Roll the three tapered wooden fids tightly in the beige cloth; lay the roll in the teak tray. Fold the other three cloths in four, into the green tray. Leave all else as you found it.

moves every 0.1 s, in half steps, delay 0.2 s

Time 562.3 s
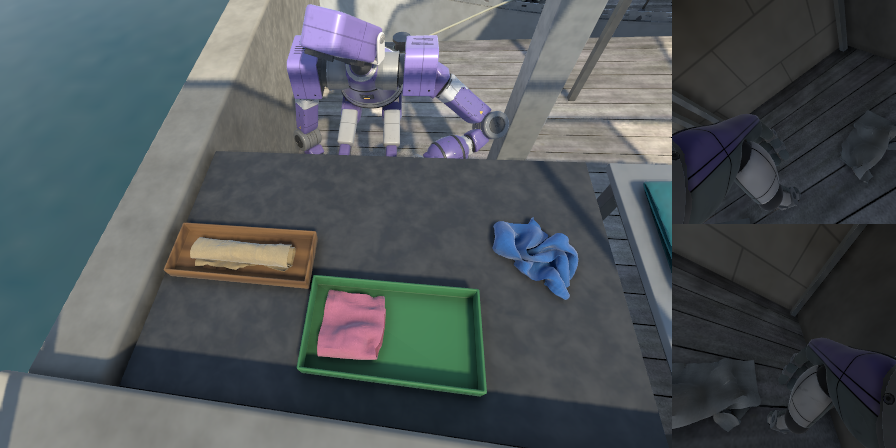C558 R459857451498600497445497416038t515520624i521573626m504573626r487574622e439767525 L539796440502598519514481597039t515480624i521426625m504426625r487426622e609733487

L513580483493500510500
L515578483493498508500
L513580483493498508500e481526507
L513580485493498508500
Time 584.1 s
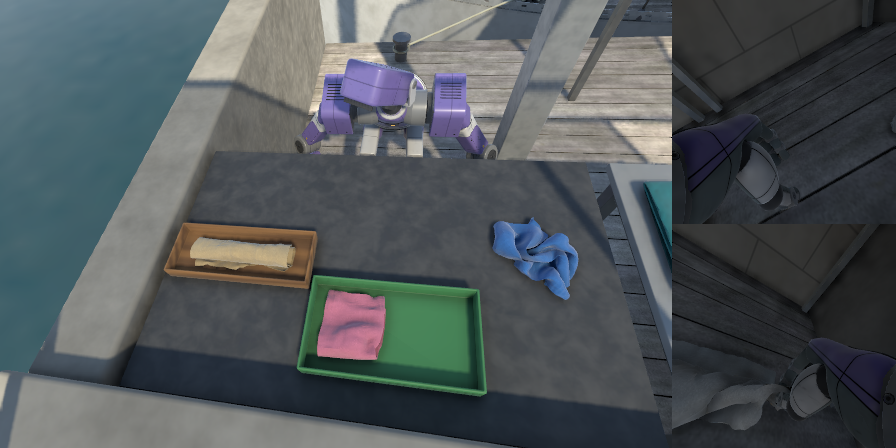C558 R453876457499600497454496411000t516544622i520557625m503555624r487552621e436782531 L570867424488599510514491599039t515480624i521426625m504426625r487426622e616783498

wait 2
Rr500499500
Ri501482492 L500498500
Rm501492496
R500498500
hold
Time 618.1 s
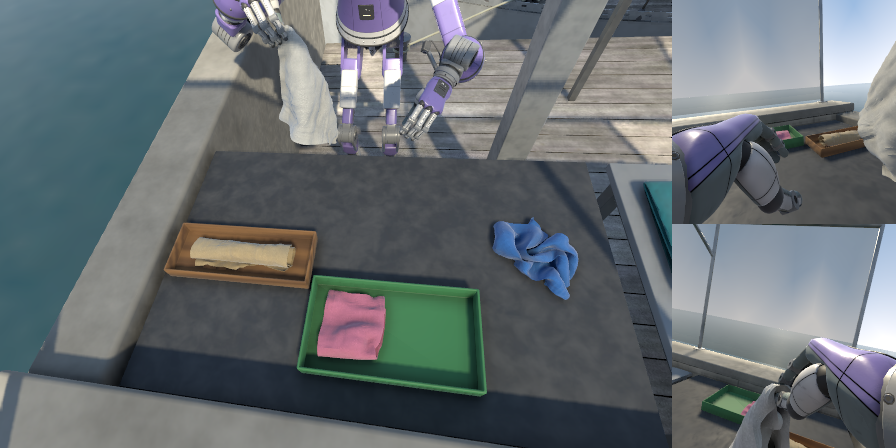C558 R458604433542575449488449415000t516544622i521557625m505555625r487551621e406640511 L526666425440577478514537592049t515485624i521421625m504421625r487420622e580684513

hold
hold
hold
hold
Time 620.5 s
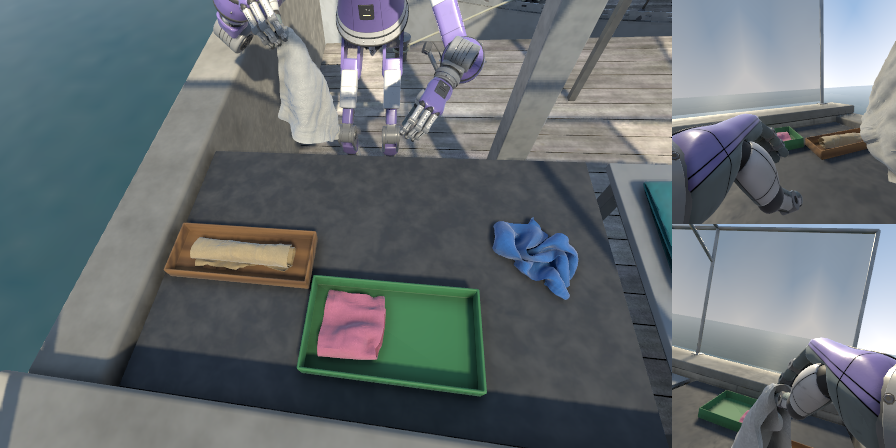C558 R458604432542573447487447416000t516544622i521557625m505555625r487551621e406640511 L526666424439576478513537592050t515486624i521421625m504421625r487420622e580684513

hold
hold
hold
hold
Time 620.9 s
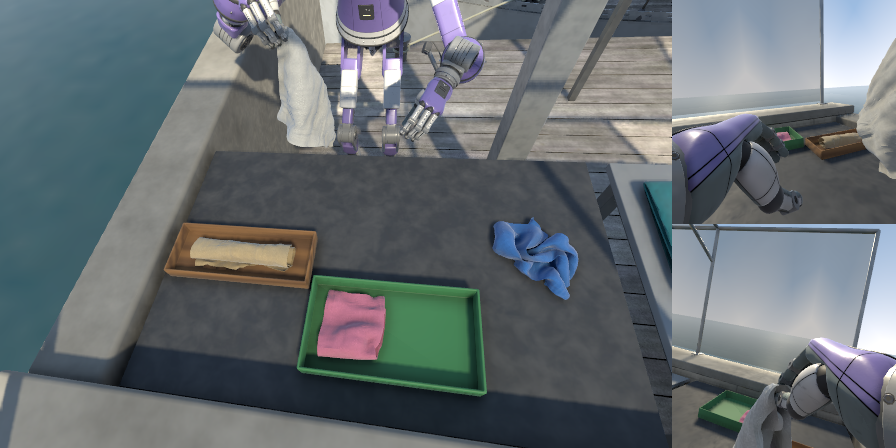C558 R458604432542573447487447416000t516544622i521557625m505555625r487551621e406640511 L526666424439576478513537592050t515486624i521421625m504421625r487420622e580684513

hold
hold
hold
hold
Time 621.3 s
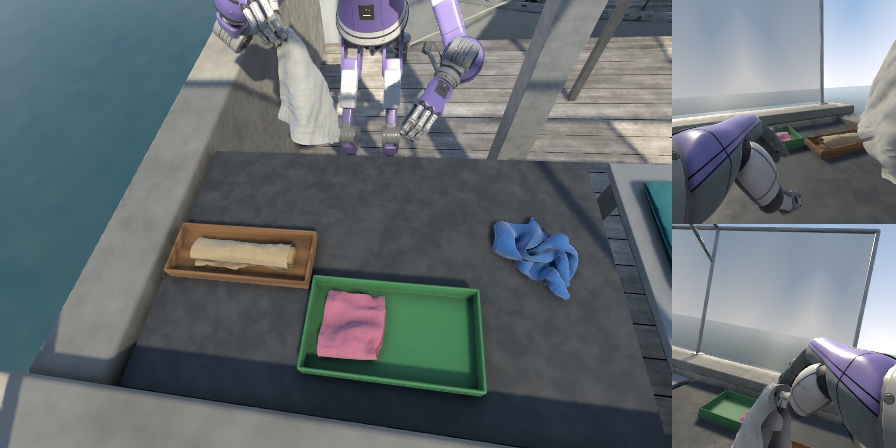C558 R458604432542573447487447416000t516544622i521557625m505555625r487551621e406641511 L526666424439576478513537592050t515486624i521421625m504421625r487420622e580684513

hold
hold
hold
hold
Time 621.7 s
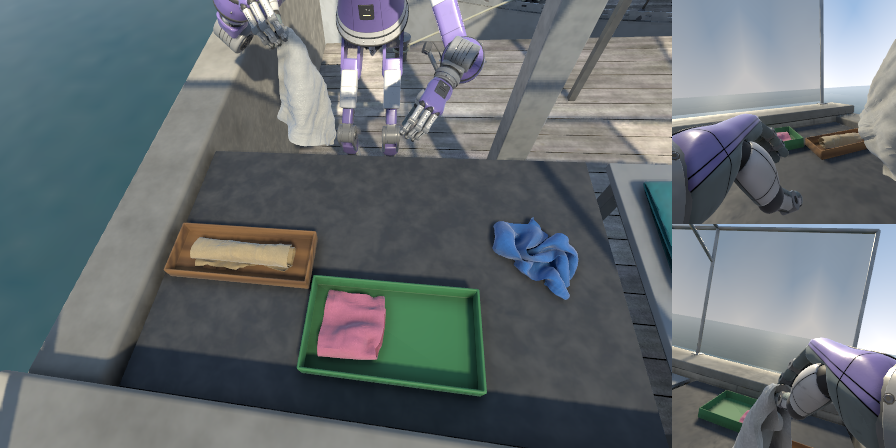C558 R458604432542573447487447416000t516544622i521557625m505555625r487551621e406640511 L526666424439576478513537592050t515486624i521421625m504421625r487420622e580684513

hold
hold
hold
hold
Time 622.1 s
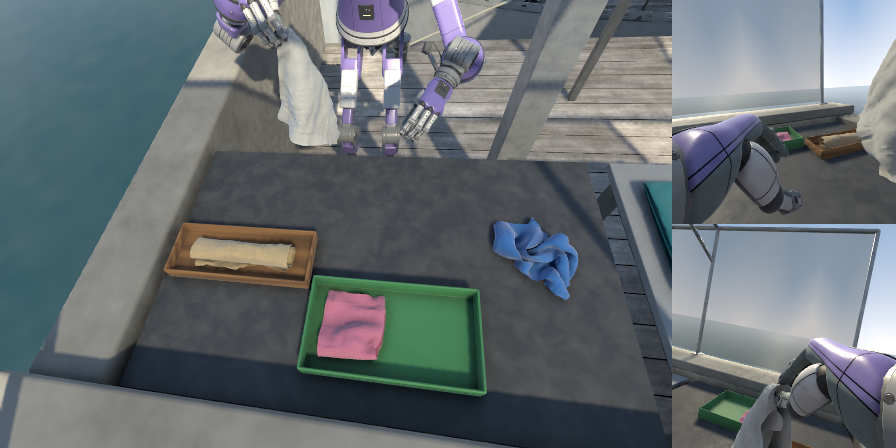C558 R458604432542573447487447416000t516544622i521557625m505555625r487551621e406640511 L526666424439576478513537592050t515486624i521421625m504421625r487420622e580684513

hold
hold
hold
hold
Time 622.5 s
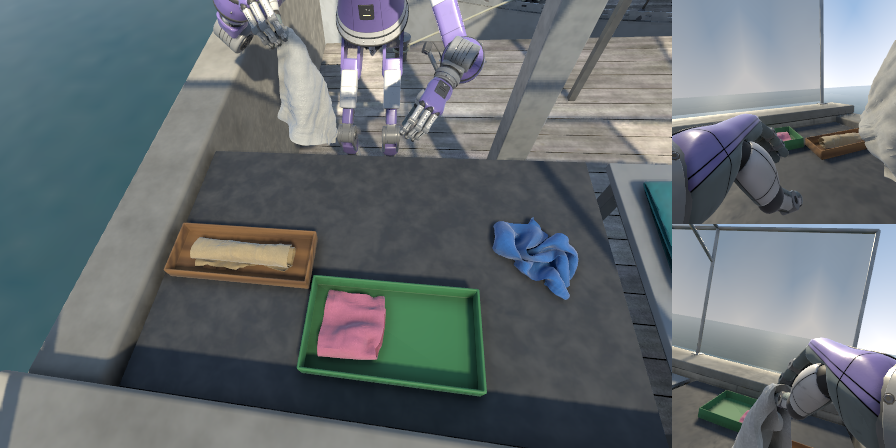C558 R458604432542573447487447416000t516544622i521557625m505555625r487551621e406640511 L526666424439576478513537592050t515486624i521421625m504421625r487420622e580684513

hold
hold
hold
hold
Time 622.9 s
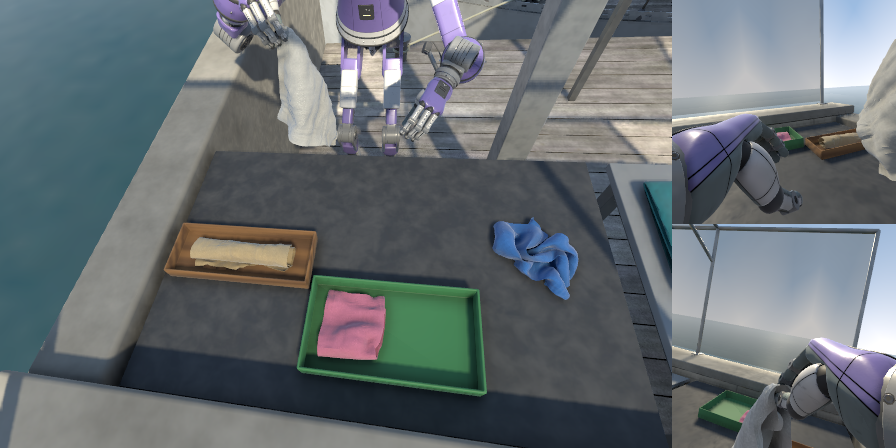C558 R458604432542573447487447416000t516544622i521557625m505555625r487551621e406640511 L526666424439576478513537592050t515486624i521421625m504421625r487420622e580684513

hold
hold
hold
hold
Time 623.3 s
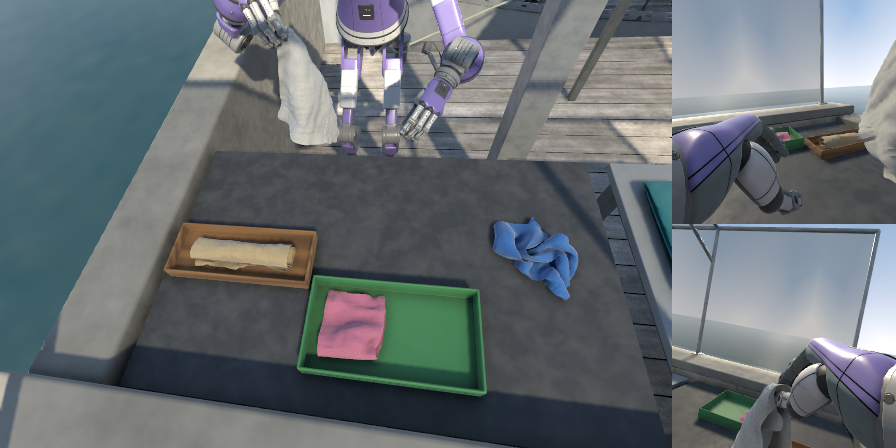C558 R458604432542573447487447416000t516544622i521557625m505555625r487551621e406640511 L526666424439576478513537592050t515486624i521421625m504421625r487420622e580684513

hold
hold
hold
hold
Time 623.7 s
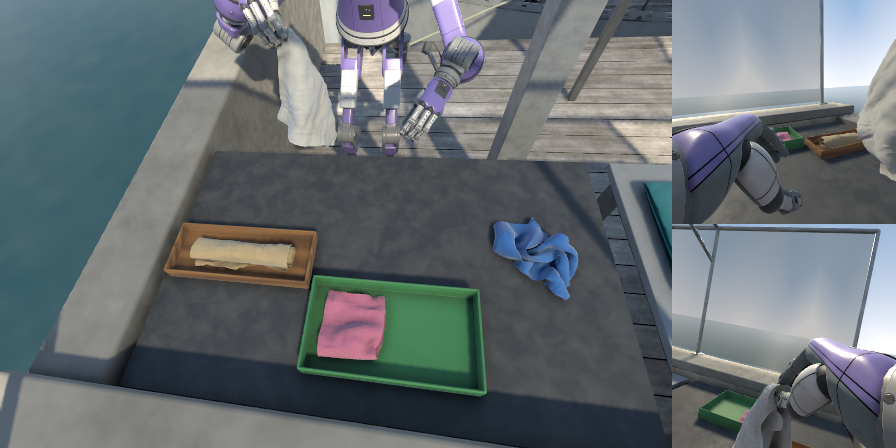C558 R458604432542573447487447416000t516544622i521557625m505555625r487551621e406640511 L526666424439576478513537592050t515486624i521421625m504421625r487420622e580684513

hold
hold
hold
hold
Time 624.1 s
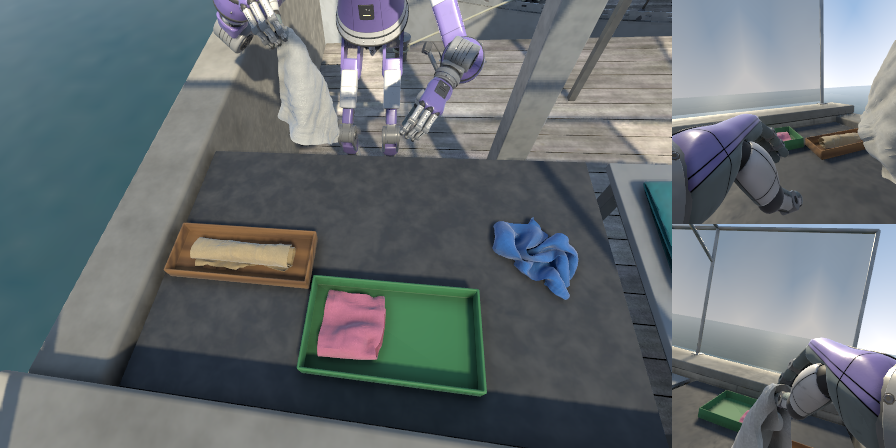C558 R458604432542573447487447416000t516544622i521557625m505555625r487551621e406640511 L526666424439576478513537592050t515486624i521421625m504421625r487420622e580684513

hold
hold
hold
hold
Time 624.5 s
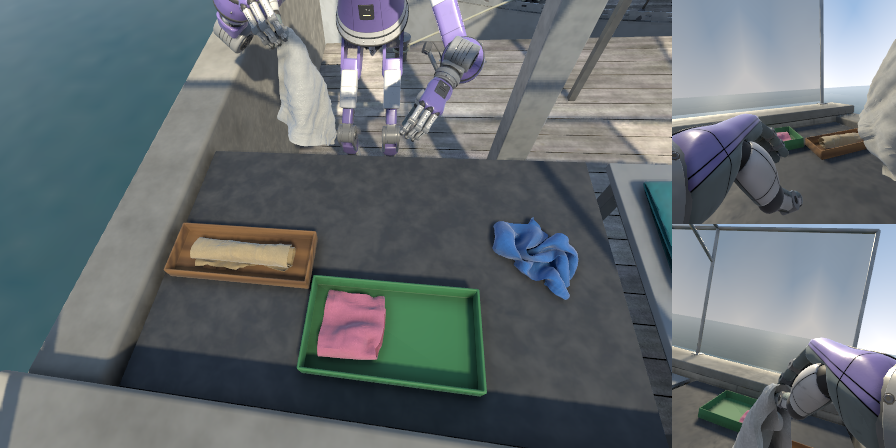C558 R458604432542573447487447416000t516544622i521557625m505555625r487551621e406640511 L526666424439576478513537592050t515486624i521421625m504421625r487420622e580684513

hold
hold
hold
hold
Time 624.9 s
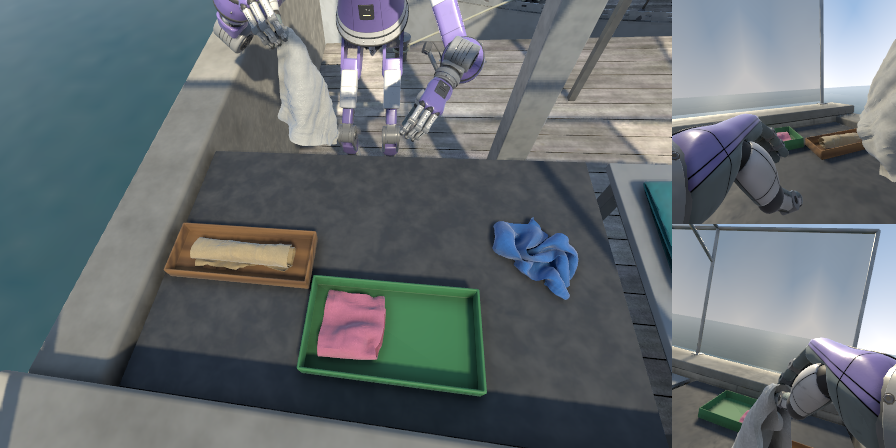C558 R458604432542573447487447416000t516544622i521557625m505555625r487551621e406640511 L526666424439576478513537592050t515486624i521421625m504421625r487420622e580684513

hold
hold
hold
hold
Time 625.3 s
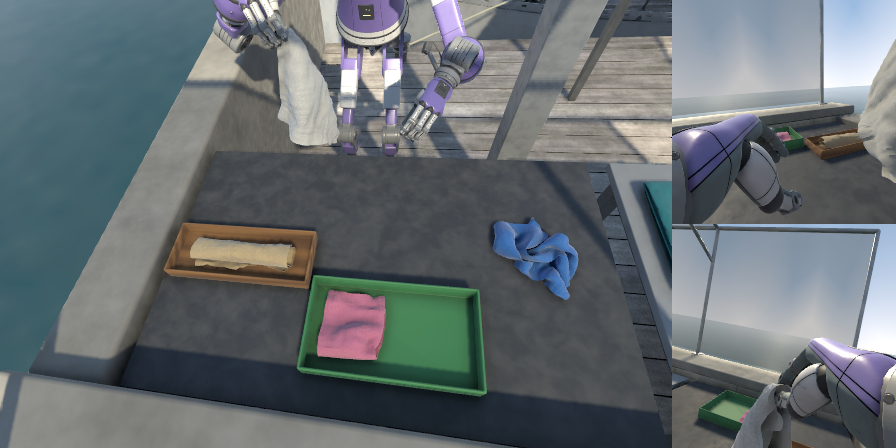C558 R458604432542573447487447416000t516544622i521557625m505555625r487551621e406640511 L526666424439576478513537592050t515486624i521421625m504421625r487420622e580684513

hold
hold
hold
hold
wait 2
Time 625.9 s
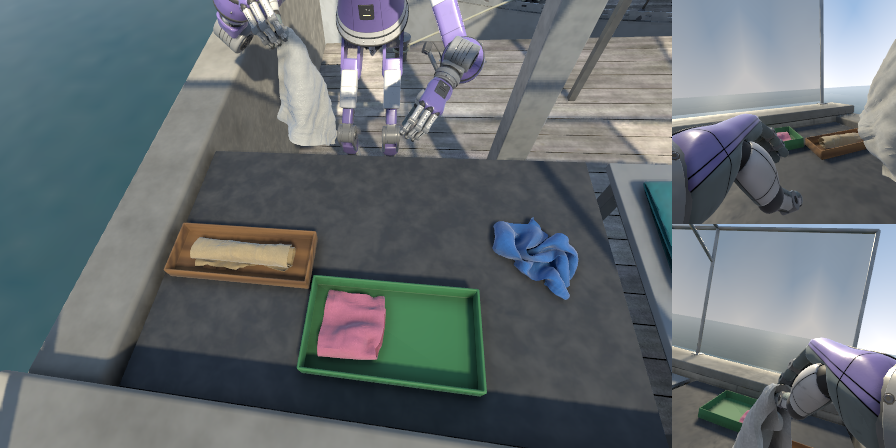C558 R458604432542573447487447416000t516544622i521557625m505555625r487551621e406640511 L526666424439576478513537592050t515486624i521421625m504421625r487420622e580684513

hold
hold
hold
R504496498 L500502504498500506500
R508490497 L499502508497500514500
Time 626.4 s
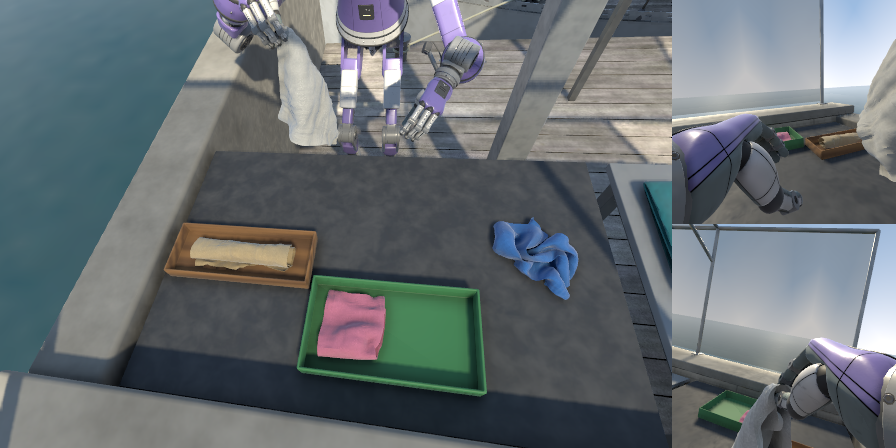C558 R458604432542573447487447416000t516544622i521557625m505555625r487551621e406640511 L526666424439576478513537592050t515486624i521421625m504421625r487420622e580684513

R512486497 L501502512496498522500
R514484497 L501502514494498524500
R516484497 L497504514494498526500
R516484497 L497504514494498526500e475526536
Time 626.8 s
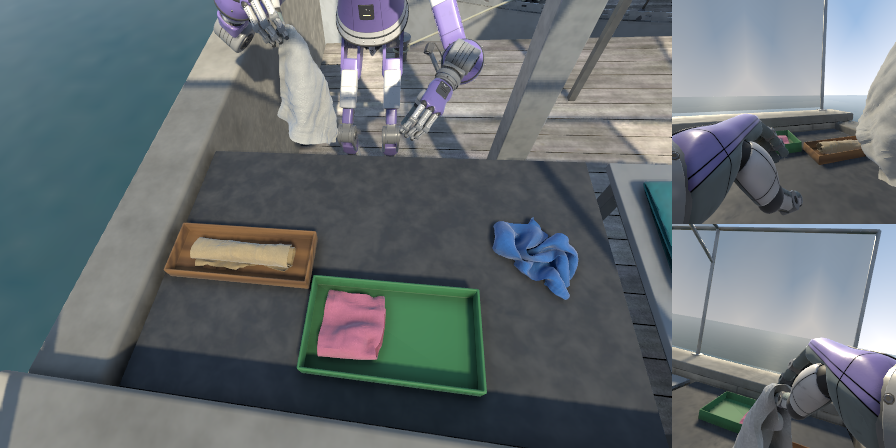C558 R460602431543573447487447416000t516544622i521557625m505555625r487551621e408639509 L526666426432570476509540591050t515486624i521421625m504421625r487420622e579687517

R514482497 L497504512492500526500
R514484497 L495504512492500526500
R514484497 L493506512492500528500
R514484497 L493504512490500525500
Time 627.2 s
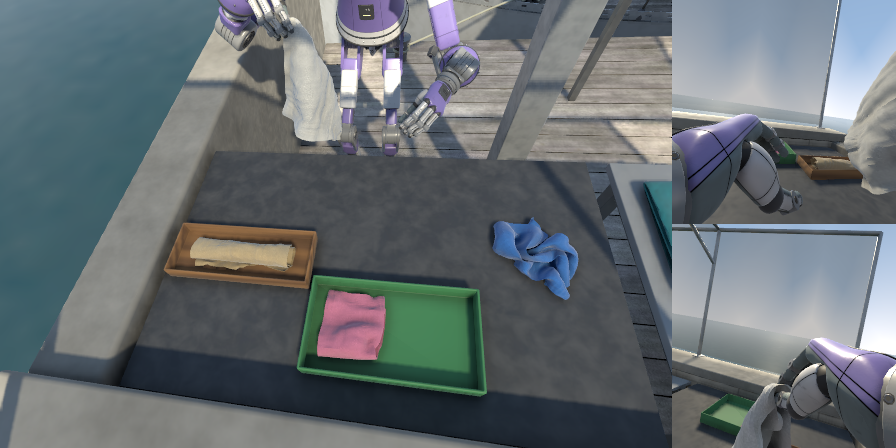C558 R463598431542574447487447416000t516544622i521557625m505555625r487551621e410636506 L525666428421555473500545589050t515486624i521421625m504421625r487420622e575692525

R514484497 L491504509490500525500
R512486497 L489504509490500525500
R512488497 L489504507490500525500e486510525
R512486499 L489504507488502523500e499504520
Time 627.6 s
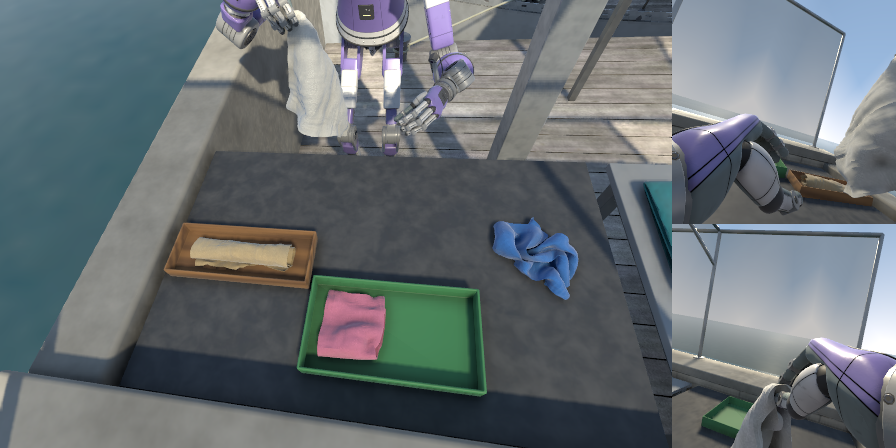C558 R466595430542574447487447416000t516544622i521557625m505555625r487551621e413633504 L523666430413539470492550586050t515486624i521421625m504421625r487420622e570695532

R512486499 L487504507488504523500e497504514
R512486497 L485504507488504525500e485506509
R510488497 L484504505486506523500e472506504
R510488499 L482502505486506523500e464506499
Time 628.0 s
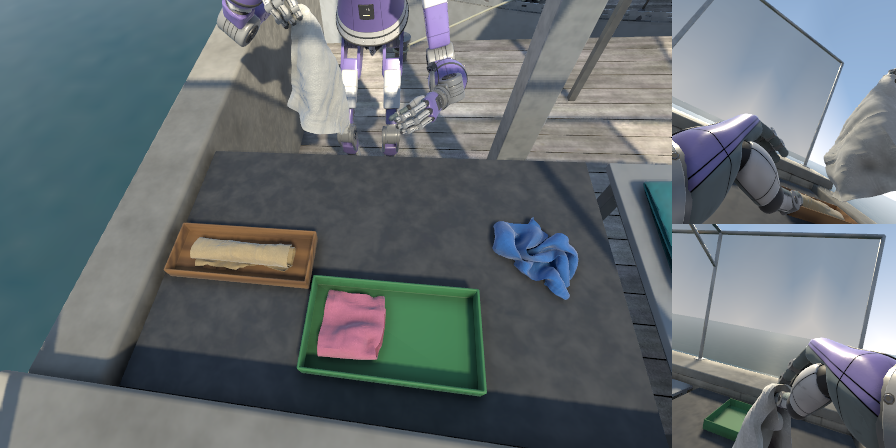C558 R469592430542574447487447416000t516544622i521557625m505555625r487551621e415631502 L521666432407518469483555582050t515486624i521421625m504421625r487420622e568697536

R510490499 L480500505486508521500e460504495
R510490497 L480500505484508521500e461502489
R508488497 L480500503482508521500e465500485
R508492499 L480500503485508519500e469498484
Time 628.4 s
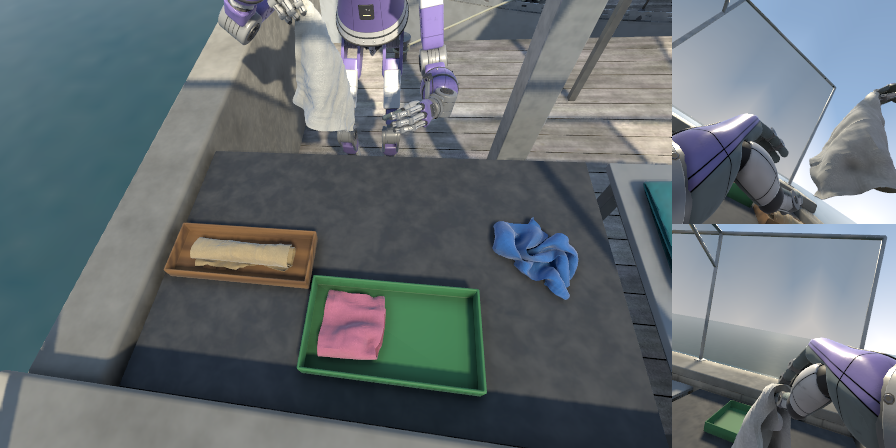C558 R471590429542574447487447416000t516544622i521557625m505555625r487551621e417629501 L517666434404498472477559578050t515486624i521421625m504421625r487420622e561698536

R508494501 L484500501487506515500e473496484
R504496500 L490498501491504509500e479498488
L494500502496502504500
R500498500
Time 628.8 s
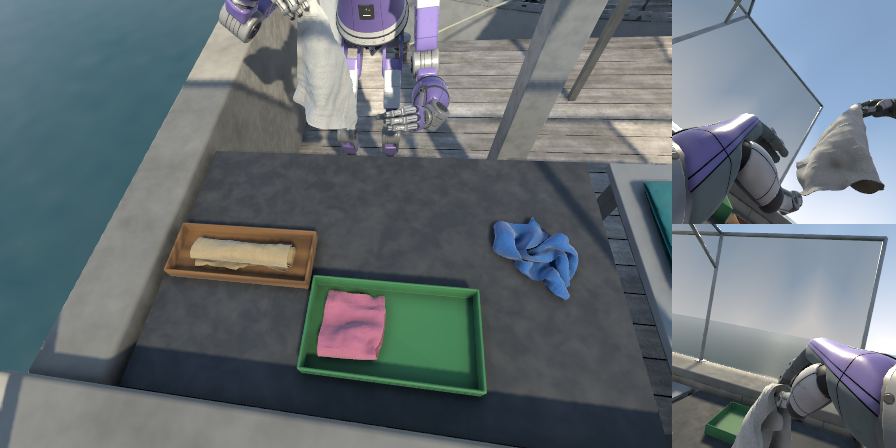C558 R473588429542574447487447416000t516544622i521557625m505555625r487551621e418627500 L513666434404482479472564572050t515486624i521421625m504421625r487420622e554698533

hold
hold
hold
hold
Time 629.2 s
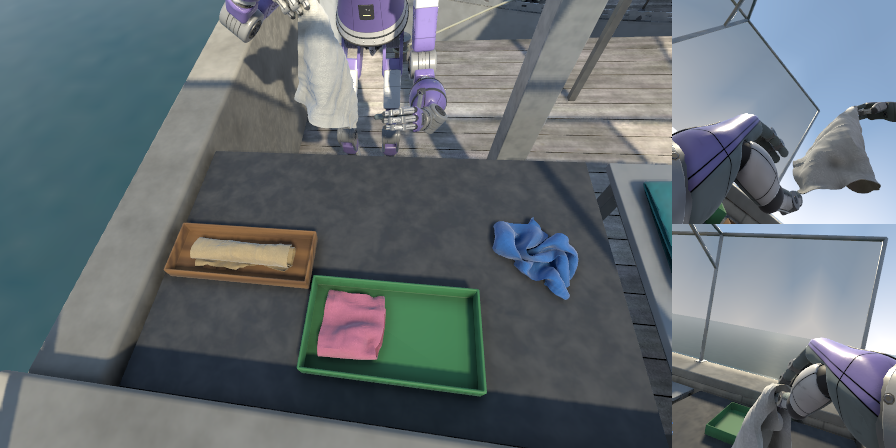C558 R473587428542574447487447416000t516544622i521557625m505555625r487551621e419626500 L512665435404480480471564571050t515486624i521421625m504421625r487420622e553698533

hold
hold
hold
hold
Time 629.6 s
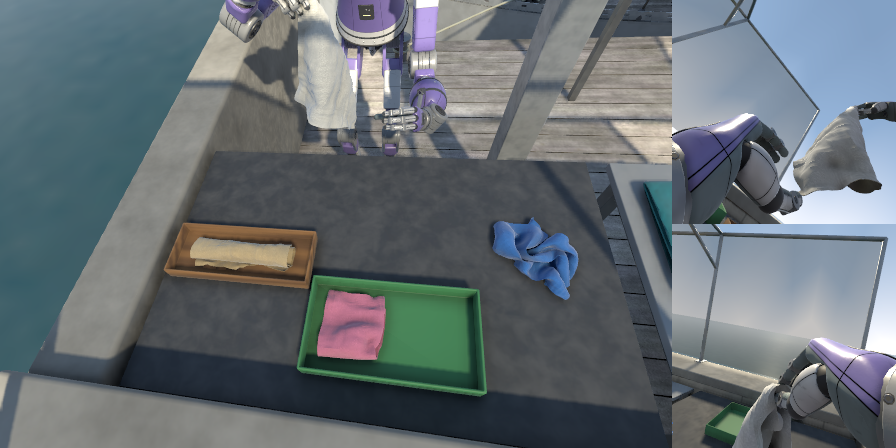C558 R473587428542574447487447416000t516544622i521557625m505555625r487551621e419626500 L512665435404480480472564571050t515486624i521421625m504421625r487420622e553698533

hold
hold
hold
hold
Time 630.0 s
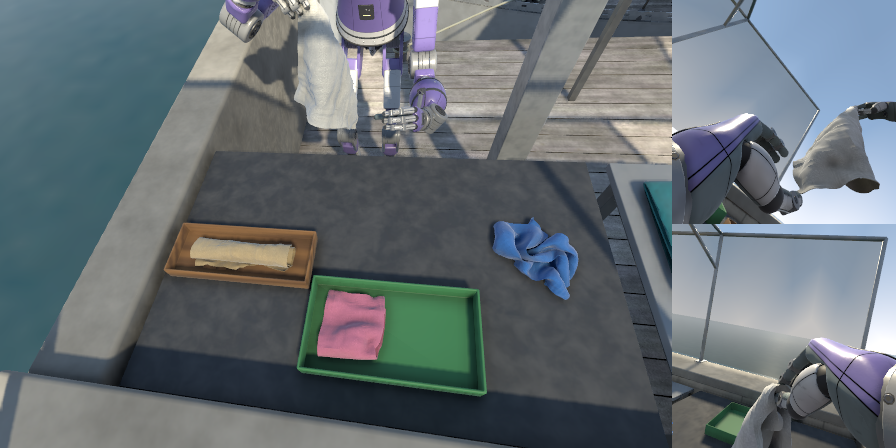C558 R473587428542574447487447416000t516544622i521557625m505555625r487551621e419626500 L512665435404480480472564571050t515486624i521421625m504421625r487420622e553698533

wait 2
L490498497
L480496493i500501500m500501500r500501500
L471494490
L467494490t500499500
L465492491
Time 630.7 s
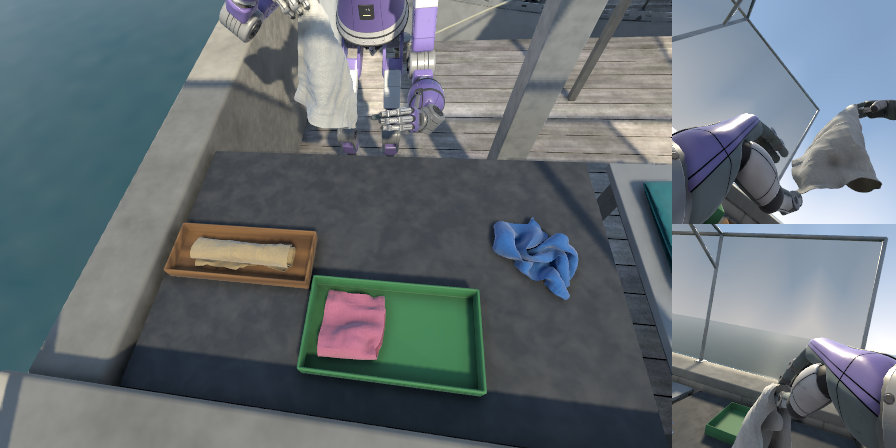C558 R473587428542574447487447416000t516544622i521557625m505555625r487551621e419626500 L510665434404480480472564571050t515486624i521421625m504421625r487420622e551698532

L463492491e491496487
L463492489m500501500e495494486
L465494489r500501500e495494486
L463492489t500495500i500503500m500501500e497494486
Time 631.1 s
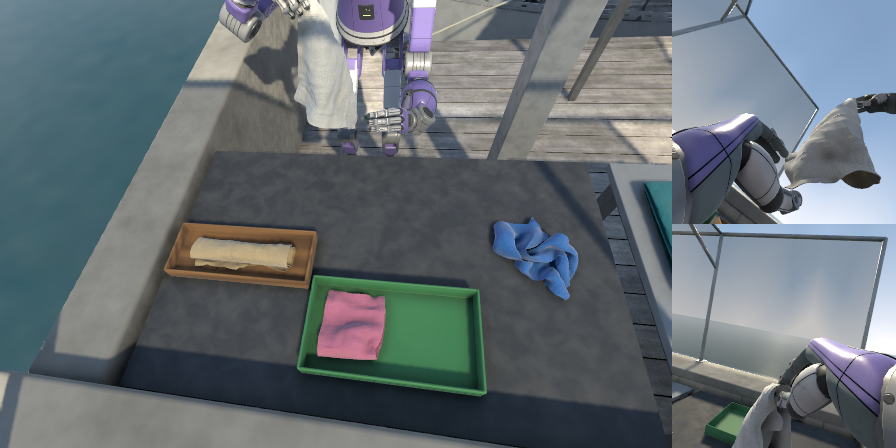C558 R473587428542574447487447416000t516544622i521557625m505555625r487551621e419626500 L501663432404480480472565571048t515485624i521422625m504421625r487421622e548697530

L465492491t499500500i500500501e499496484
L472494492t499500500i500501500
L482496495
hold
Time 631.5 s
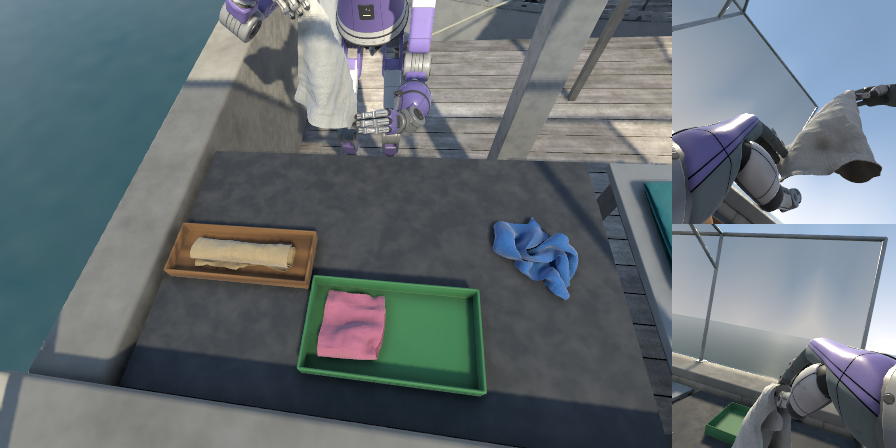C558 R473588428542574447487447416000t516544622i521557625m505555625r487551621e418626500 L494662430404480480472564571045t515483624i521423626m504422625r487422622e547696527

hold
Li500499500
hold
hold
hold
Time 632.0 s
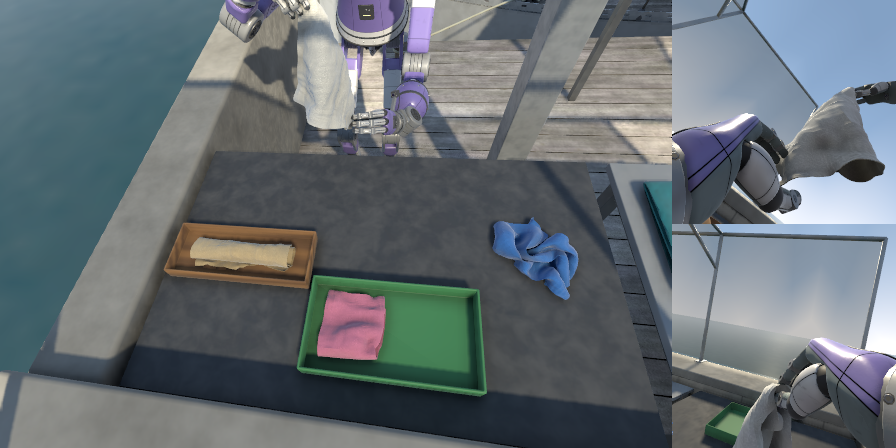C558 R473587428542574447487447416000t516544622i521557625m505555625r487551621e419626500 L492661429404480480472564571046t515484624i521423625m504422625r487422622e546695526

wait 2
Lt500495500i500505500m500505500r500505500
hold
Li500505500m500505500r500505500
Lt500496500i500505500m500505500r500505500
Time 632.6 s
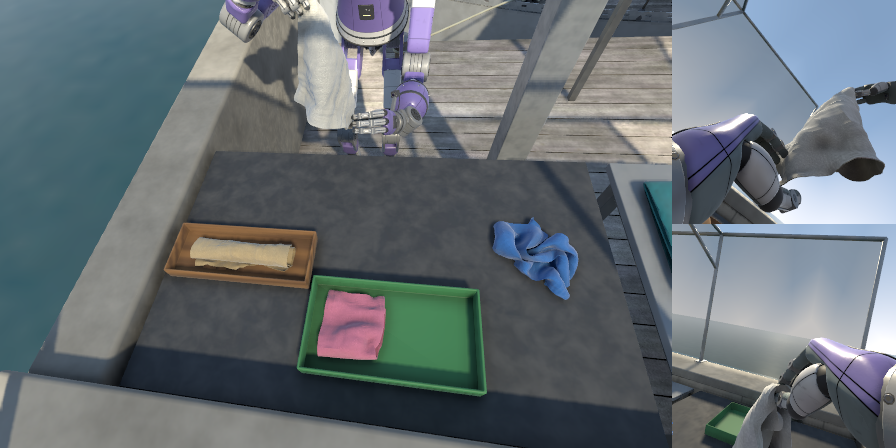C558 R473587428542574447487447416000t516544622i521557625m505555625r487551621e419626500 L492661429404480480472564571042t515482624i521425625m504425625r487424622e546695526

Li500505500m500505500r500505500
Lt500496500i500505500m500505500r500505500
Lt500496500i500505500m500505500r500505500
Lt500496500i500505500m500505500r500505500
Lt500496500i500505500m500505500r500505500
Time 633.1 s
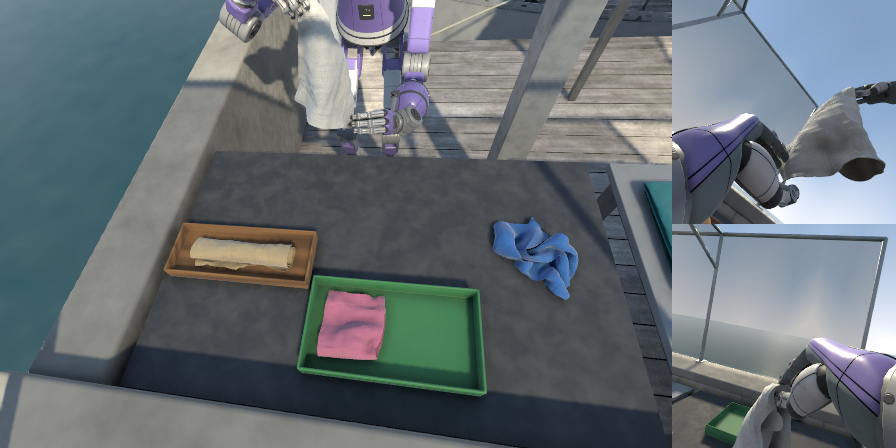C558 R473587428542574447487447416000t516544622i521557625m505555625r487551621e419626500 L492661429404480480472564571032t515477624i521431625m504431625r487430622e546695526

Lt500496500i500505500m500505500r500505500
Lt500496500i500505500m500505500r500505500
Lt500495500i500505500m500505500r500505500
Lt500495500i500505500m500505500r500505500
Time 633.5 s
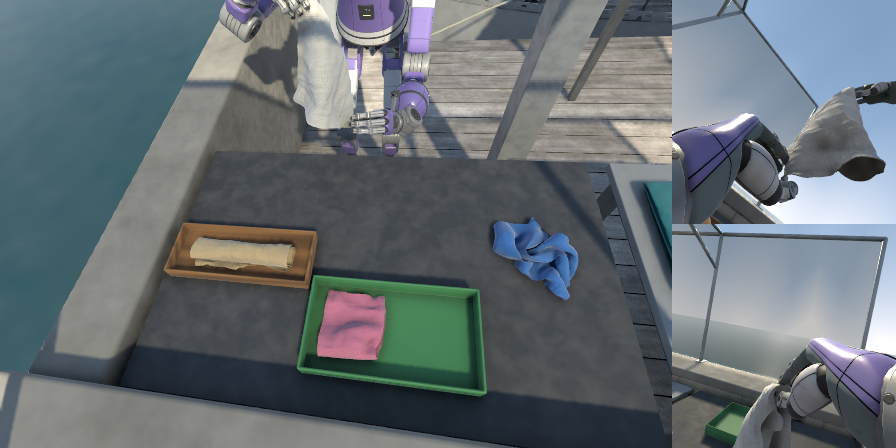C558 R473587428542574447487447416000t516544622i521557625m505555625r487551621e419626500 L492661429404480480472564571020t515472624i521438625m504438625r487437622e546695526

Lt500495500i500505500m500505500r500505500
Lt500495500i500505500m500505500r500505500
Lt500495500i500506500m500505500r500505500
Lt500495500i500506500m500506500r500506500
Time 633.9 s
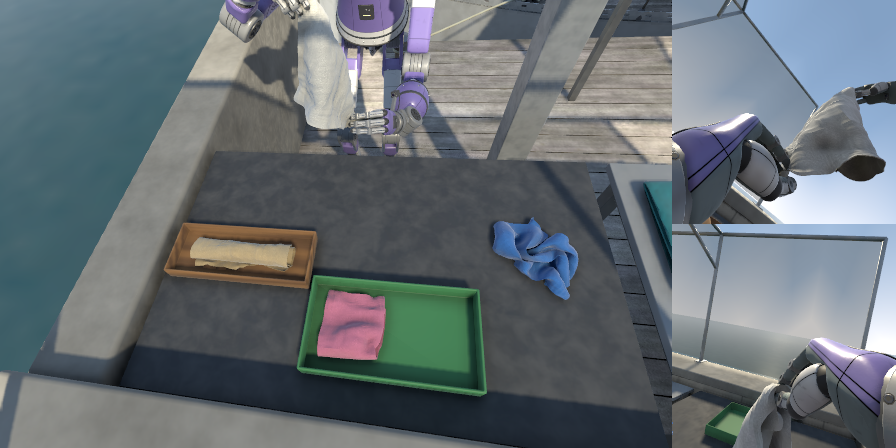C558 R473587428542574447487447416000t516544622i521557625m505555625r487551621e419626500 L492661429404480480472564571008t515467624i521443626m504444625r487443622e546695526

Lt500495500i500506499m500506500r500506500
Lt500495500i500506499m500505500r500505500
Lt500493499
Lt501490497i499506498m501503498
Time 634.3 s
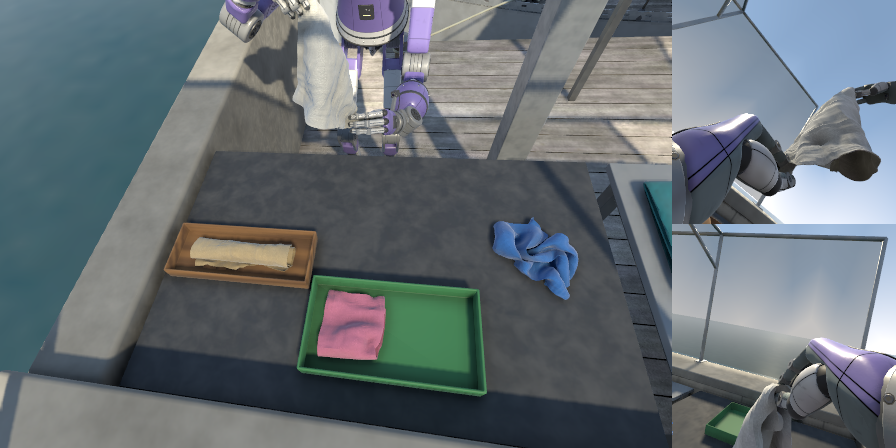C558 R473587428542574447487447416000t516544622i521557625m505555625r487551621e419626500 L492661429404480480472564571000t515463625i521448626m504450626r487450622e546695526

Lt502481493i498512496m501506497
Lt503472488i498517493m501509495
Lt504471487i498518492m501509495
hold
